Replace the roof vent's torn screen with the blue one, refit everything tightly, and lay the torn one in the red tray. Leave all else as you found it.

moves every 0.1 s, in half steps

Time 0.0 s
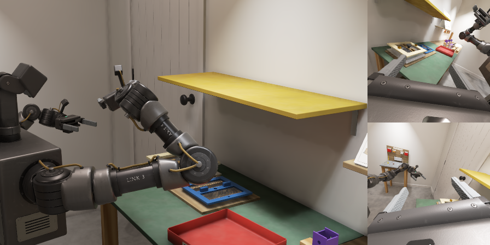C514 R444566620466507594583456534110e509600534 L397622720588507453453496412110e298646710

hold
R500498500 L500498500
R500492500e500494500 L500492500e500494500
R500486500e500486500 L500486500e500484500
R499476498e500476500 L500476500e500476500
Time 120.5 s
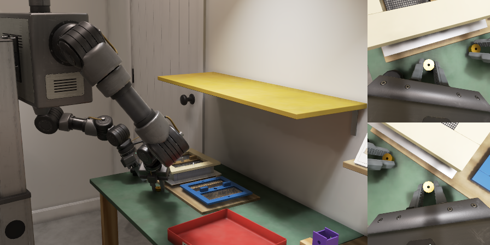C514 R476672669511588547597500477025e488599574 L460672696548588501502500400025e361610710

hold
hold
hold
R500500500
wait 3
R500500500500500500513 L501502502500498500529
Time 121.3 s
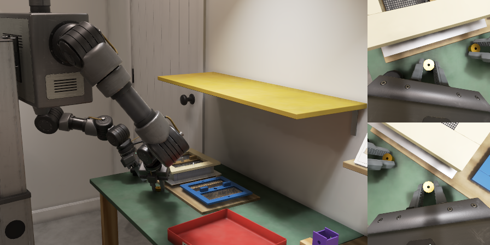C514 R476672669511588547597500477025e488599574 L460672696548588501501500400025e360610710

hold
hold
hold
hold
hold
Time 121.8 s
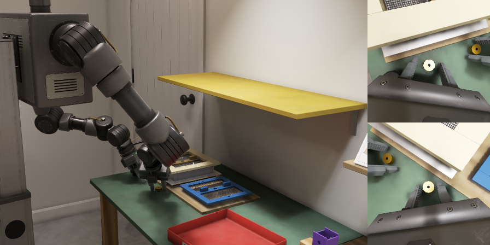C514 R476672669511588547597500477038e488599574 L460673696548588501502500400054e361610710

R500498500 L499496498
R500494500 L500490500
R500486500 L500484500
R500480500 L500480500
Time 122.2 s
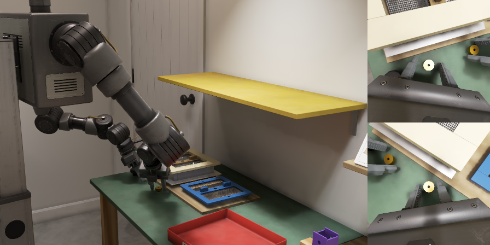C514 R475671669511588547597500477038e488599574 L460671696548588501502500400054e360610710

R500474500500502500500 L500474500
R502470499500508500500 L498462501500494500500
R502462499498518501500 L499444503500488500500
R502452499498526501500 L502422503499482503500e517512468
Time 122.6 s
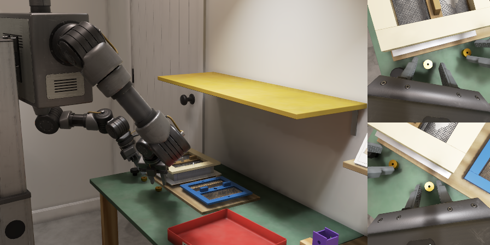C514 R476666669513588546596500472038e489598574 L460664696548588503505500400054e360610710

R503442501498532501500 L512412516499476503500e540516448
R507438503497536499500 L531418537499470503500e568514440
R513438506497538499500 L550436560499466503500e585500458
R522444512497540499500 L564464578500468504500e584484498
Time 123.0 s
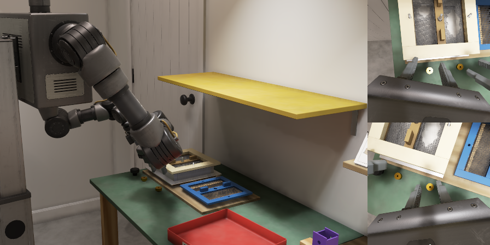C514 R478653669524588540586500448038e483602578 L466648704545588512526500403054e371612701

R531454516498540501500 L571486585500472504500e572468535
R537462521498540501500e413534565 L573498589499474503500e563460555
R543470527498538501500e423524561 L571498585498474501500e559458552
R547478529497538502500e452510555 L562498574500476500500e554460544
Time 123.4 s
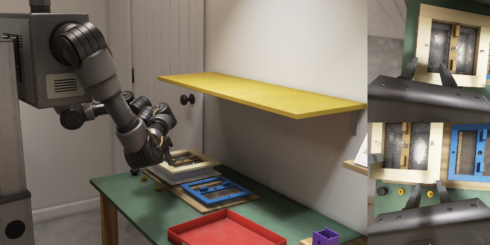C514 R485645674533589532570500428038e469608589 L480647721540590519542500409054e384605709

R553484530498538501500e488490548 L553498561501482502500
R552488529497534499500e512480542 L537500543501488502500
R545490526499528498500e523476535 L526500529500492500500
R529492519500520500500
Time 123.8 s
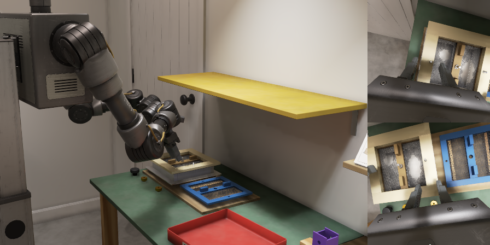C514 R494643679538589523553500415038e469605597 L487647729538590522549500413054e392600713

R518492513500512500500 L503498505
R508496505500506500500
R503498501
hold
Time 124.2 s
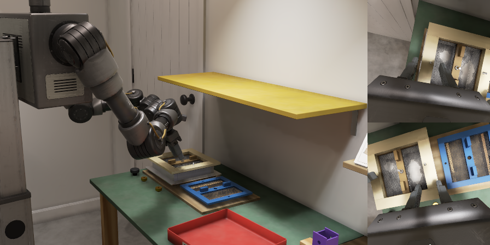C514 R496643680539589522549500413038e470604600 L487647729538590522549500413054e392599714

hold
hold
hold
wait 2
L499520498500498500500
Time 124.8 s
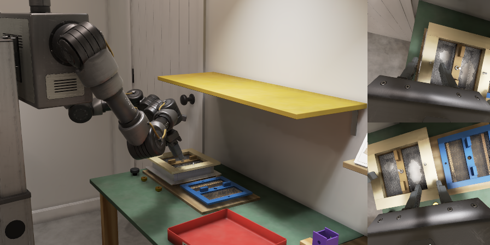C514 R496643680539589522550500413038e470604599 L487647729538590522549500413054e392599714

L496538498
L497544499500498500500
L498534501
L498518501
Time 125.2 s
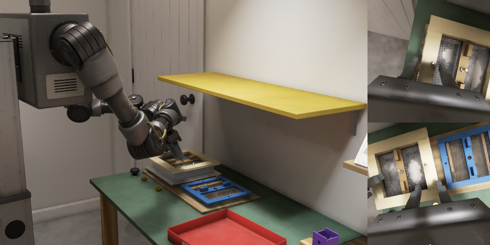C514 R496643680539589522550500413038e470604599 L486655729538590522551500414054e391599715

L499508498
R500500500
hold
hold
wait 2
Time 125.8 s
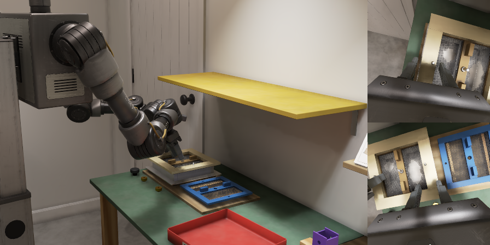C514 R496643680539589522550500413038e470604599 L486655729538590522550500414054e391599715

L500500500500500500460
L500500500500500500460
L500500500500500500460
L500500500500500500460
L500500500500500500464
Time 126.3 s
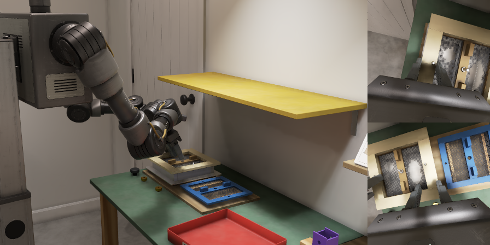C514 R496643680539589522550500413038e470604599 L486655729538590522550500414036e391599715

hold
L500494500
L499484498
L500474500
L499470498
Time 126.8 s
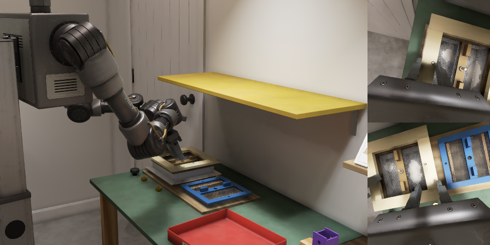C514 R496643680539589522550500413038e470604599 L486652729538590523550501414036e391599715

L500470500
L499472498
L500478500
hold
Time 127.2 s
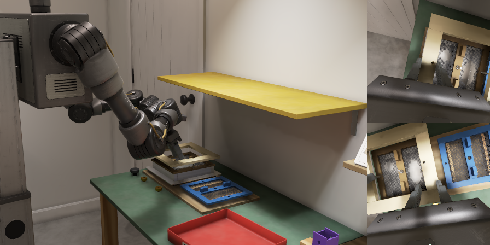C514 R496643680539589522550500413038e470604599 L486648729538590523550501414036e392599714

hold
L500498500
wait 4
R500500500500500500496 L489498516
L476498537
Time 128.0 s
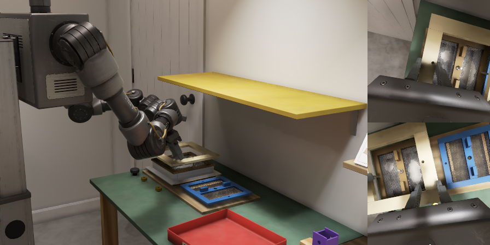C514 R496643680539589522550500413038e470604600 L485647730538590523550501414036e392599714

L459498562
R498500504 L450500577e460502526
R493500519 L441500590e456500531
R488504536 L439500594e456494535
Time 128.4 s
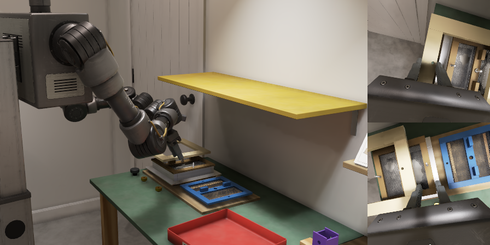C514 R495643682539589522550500413034e471603600 L475647745538590522550500414036e385599719

R481506560 L440498595e458490541
R476510574 L439498598e459484543
R474508578 L439500598e459482543
R478506569 L440500595e460478542
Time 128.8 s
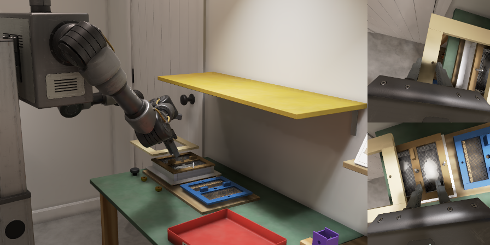C514 R491645696539589521549499413034e474595611 L464648764538590522550500414036e376597727

R483504551 L444498583e467480538
R489502535 L453496571
R495502518 L466498550
R497500507 L478498536
